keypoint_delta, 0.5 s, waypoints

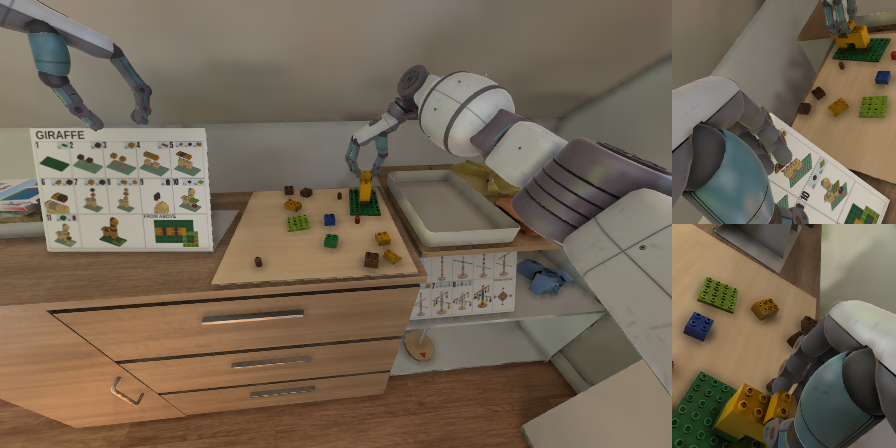R 94 284 663, -1 100 0, -100 -1 6, 25, tips 22 36 153, 30 81 155, 6 82 154. L -400 84 446, 0 100 -2, -60 -1 -80, 46, tips 22 -25 153, 29 -91 154, 5 -91 154. Base. Camera 1249, 0 59 80, 100 0 0

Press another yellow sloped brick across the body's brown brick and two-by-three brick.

R499502501485499500514499499t504529490i499480493m500490496 L500500500t500500500i500500500m500500500 B500500500
